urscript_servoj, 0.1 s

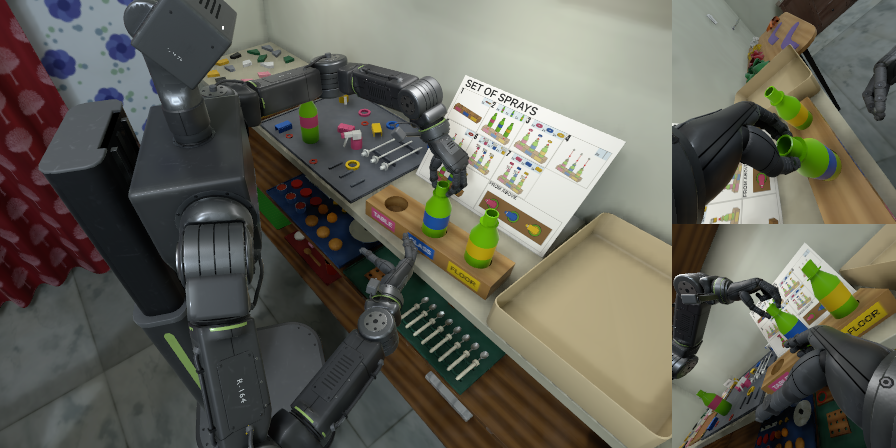R joints -9 47 -20 126 118 -24 11, 375 -72 937, -15 99 0, 99 15 0, 81, tips 13 -10 103, 18 89 104, 3 90 105, -11 90 102, -24 88 86. L joints 86 32 -78 99 80 -64 13, 529 4 999, -1 0 -100, -57 82 0, 24, tips 12 -18 105, 19 -55 105, 5 -54 105, -8 -36 47, -18 -35 43. Torso joints 683. Base. Camera 181 -604 1569, 12 69 -71, 98 -21 -4
servoj([-0.1550, 0.8175, -0.3510, 2.2007, 2.0682, -0.4110, 0.1948]) # right
rq_move(0) # right
set_thumb([0.013, -0.010, 0.103]) # right
set_index([0.018, 0.089, 0.104]) # right
set_middle([0.003, 0.090, 0.105]) # right
set_ring([-0.011, 0.090, 0.102]) # right
set_little([-0.024, 0.088, 0.086]) # right
servoj([1.4973, 0.5500, -1.3700, 1.7341, 1.4029, -1.1085, 0.2334]) # left
rq_move(179) # left
set_thumb([0.012, -0.018, 0.105]) # left
set_index([0.019, -0.055, 0.105]) # left
set_middle([0.005, -0.054, 0.105]) # left
set_ring([-0.008, -0.036, 0.047]) # left
set_little([-0.018, -0.035, 0.043]) # left
set_torso([0.683])
set_base([0.000, 0.000, 0.0000])

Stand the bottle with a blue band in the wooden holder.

servoj([-0.1560, 0.8180, -0.3505, 2.2018, 2.0683, -0.4106, 0.1945]) # right
servoj([1.5085, 0.5491, -1.3626, 1.7344, 1.4129, -1.1200, 0.2343]) # left
rq_move(160) # left
set_thumb([0.012, -0.015, 0.105]) # left
set_index([0.019, -0.060, 0.105]) # left
set_middle([0.005, -0.059, 0.105]) # left
set_ring([-0.009, -0.036, 0.047]) # left
set_little([-0.017, -0.034, 0.044]) # left
set_base([0.000, 0.000, -0.0003])
